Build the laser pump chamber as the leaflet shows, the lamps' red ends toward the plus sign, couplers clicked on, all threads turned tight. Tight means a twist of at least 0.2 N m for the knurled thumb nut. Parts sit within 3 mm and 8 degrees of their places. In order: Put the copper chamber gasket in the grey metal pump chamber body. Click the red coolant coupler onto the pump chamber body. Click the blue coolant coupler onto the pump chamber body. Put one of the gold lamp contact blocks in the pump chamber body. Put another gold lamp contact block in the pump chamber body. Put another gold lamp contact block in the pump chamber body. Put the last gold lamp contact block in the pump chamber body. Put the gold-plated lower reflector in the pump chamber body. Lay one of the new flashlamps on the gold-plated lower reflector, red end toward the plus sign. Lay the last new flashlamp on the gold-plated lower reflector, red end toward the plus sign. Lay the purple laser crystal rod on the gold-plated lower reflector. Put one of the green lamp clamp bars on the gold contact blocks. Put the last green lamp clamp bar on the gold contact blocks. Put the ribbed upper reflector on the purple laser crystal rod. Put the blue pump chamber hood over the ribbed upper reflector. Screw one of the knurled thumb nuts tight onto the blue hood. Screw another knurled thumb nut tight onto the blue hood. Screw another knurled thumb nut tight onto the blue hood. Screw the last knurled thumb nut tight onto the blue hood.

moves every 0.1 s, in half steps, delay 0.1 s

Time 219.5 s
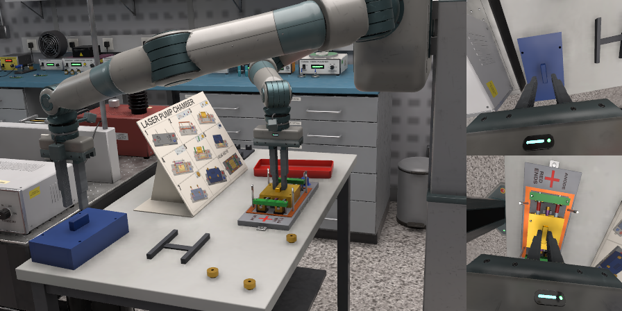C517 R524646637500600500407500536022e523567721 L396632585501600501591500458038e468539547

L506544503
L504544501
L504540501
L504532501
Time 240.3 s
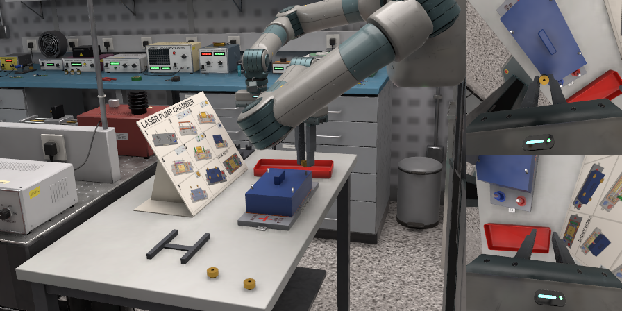C517 R513632697500600500405500531042e549543771 L544634648500600500432500573025e514581571

L503514500
L503514497
L503514497
L503514497
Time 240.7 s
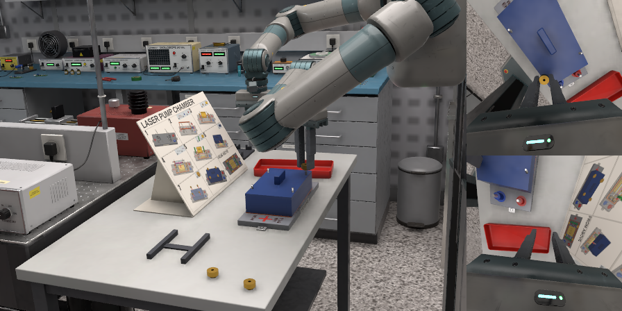C517 R513632697500600500405500531042e549543771 L544636649501600500432500573025e515582570

L501514499
L501514499
L501514499
L501512499
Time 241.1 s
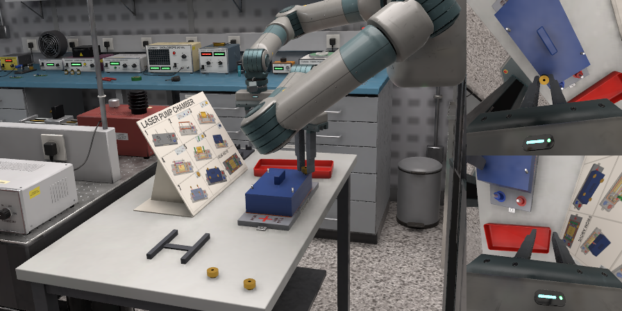C517 R513632697500600500405500531042e549543771 L544639649501600500432500573025e516584570

L500510497
L501498499
hold
hold
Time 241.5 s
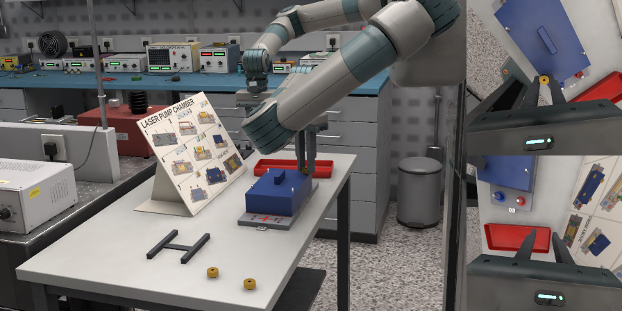C517 R513632697500600500405500531042e549543771 L544639649501600500432500573025e516584570

hold
hold
hold
L501500499501548501500
L501500499501594501500
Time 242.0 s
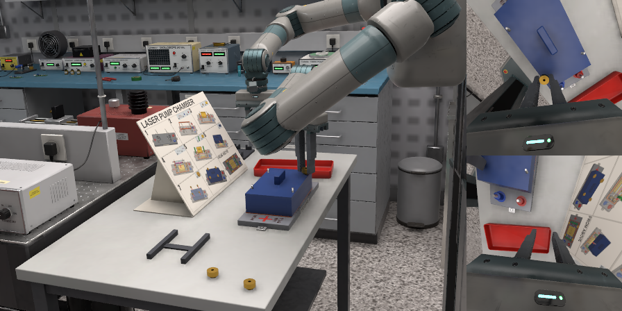C517 R513632697500600500405500531042e549543771 L544639649501600500432500573025e516584570

L501500499501632501500e459432508
L501502499501648501500
L501502499501652501500
L501502499501654501500
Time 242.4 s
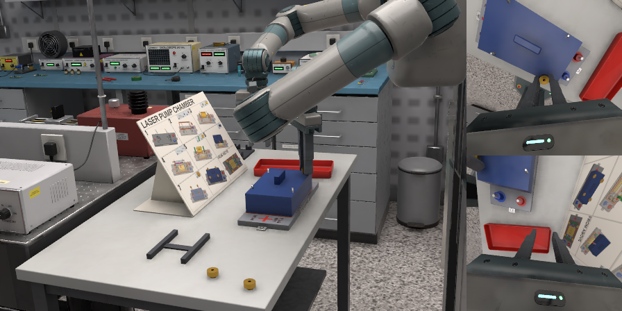C517 R513632697500600500405500531042e549543771 L544639648500600500485500599025e511576571

L501502499501654501500e466428518
L501502499501656501500
L501502499500656500500
L501502499500656500500e475428526
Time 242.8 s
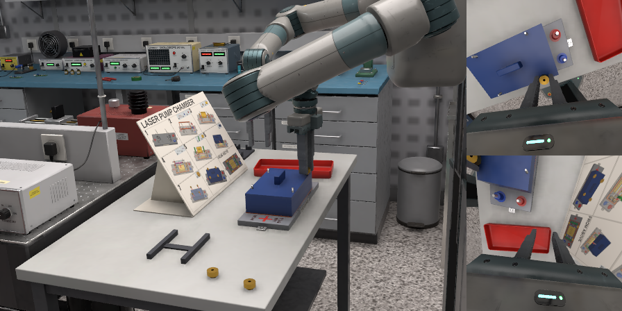C517 R513632697500600500405500531042e549543771 L544639648500600500564500577025e505564574

L503502500500654500500
L503502500500654500500
L503502500500654500500e481426532
L503502500500656500500
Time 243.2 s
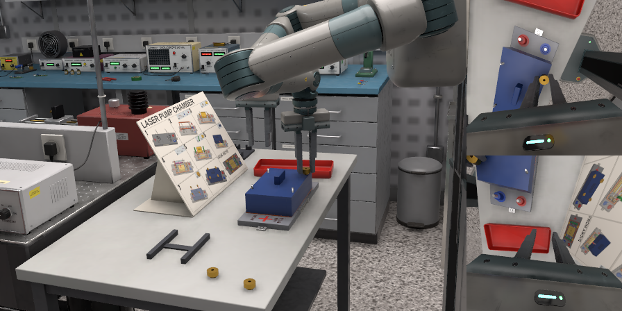C517 R513632697500600500405500531042e549543771 L544639648500600500600500502025e502553578

L503502500500656500500
L503502500500656500500
L503502500500656500500e492432540
L503502500500656500500
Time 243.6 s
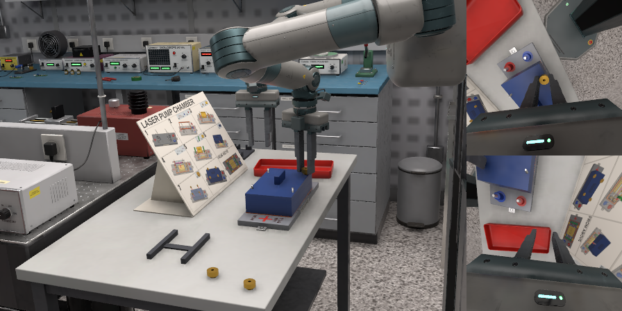C517 R513632697500600500405500531042e549543771 L544639648500600500567500426025e499542583

L503502500500656500500e498428548
L503502500500654500500
L504502498500654500500
L504502498500654500500e508434555
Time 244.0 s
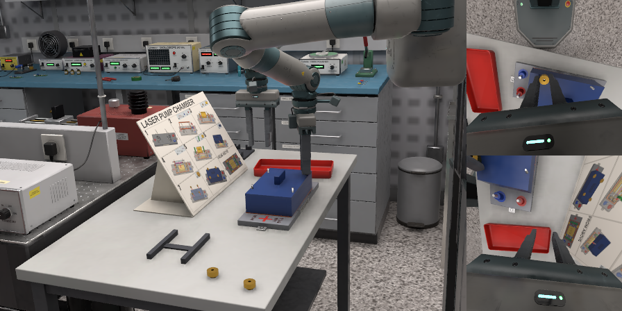C517 R513632697500600500405500531042e549543771 L544639648500600500489500401025e499530590

L504502498500656500500
L504502498500656500500
L503502497500656500500e520430566
L503502497500648500500
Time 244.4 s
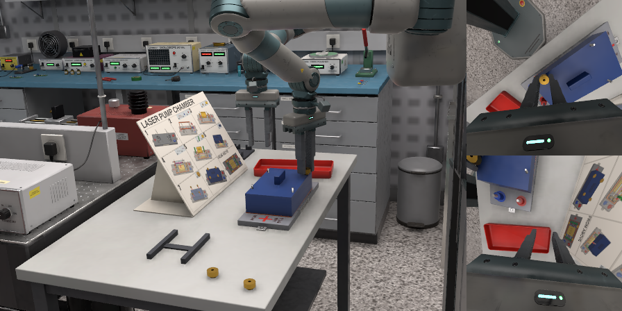C517 R513632697500600500405500531042e549543771 L544639649500600500418500443025e500519599

L503502497500608500500
hold
hold
hold
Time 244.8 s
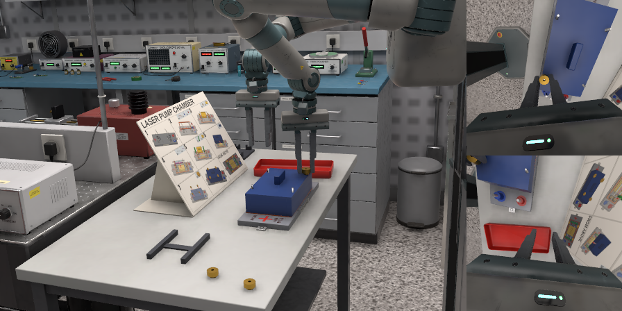C517 R513632697500600499405500531042e549543771 L544639649500600500400500505025e503511607

hold
hold
L501498499
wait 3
L503500497500452503510e486536468
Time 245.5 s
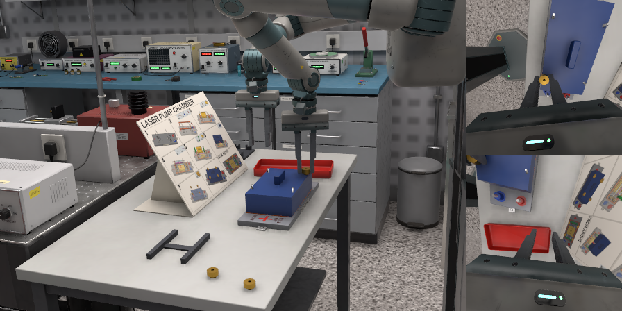C517 R513632697500600500405500531042e549543771 L544639649500600500400500508025e503510607

L503502497500406503509
L503504497500366500500
L501504496500352500500
L501500496500346500500e487576438
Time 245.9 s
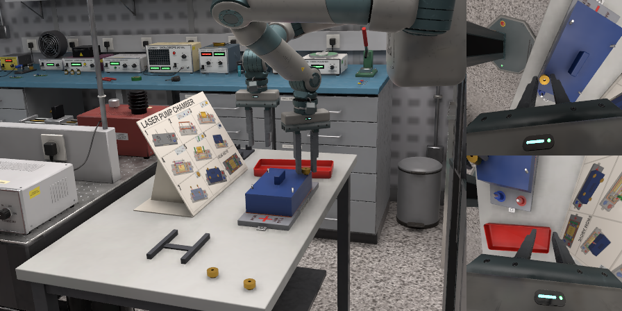C517 R513632697500600499405500531042e549543771 L544639649500600500405500470034e501517601

L503500497501344501500
L503498497501344501500e496568449
L503500497501344501500
L501500499501344501500
